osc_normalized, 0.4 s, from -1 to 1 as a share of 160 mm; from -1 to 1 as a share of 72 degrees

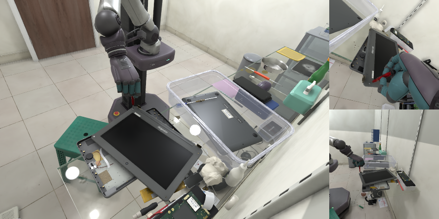R 475 -398 90, 8 0 -100, 98 -15 8, 0, tips 18 35 107, 19 55 108, 7 45 63, -11 44 56, -22 42 51. Camera 878 -664 503, -48 53 -70, 65 75 12

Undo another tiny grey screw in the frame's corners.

[0.015, 0.003, 0.001, -0.002, 0.003, 0.205, 1.00, 0.000, 0.000, 0.000, 0.000, 0.000, 0.000, 0.000, 0.000, 0.000, 0.000, 0.000, 0.000, 0.000, 0.000, 0.000]
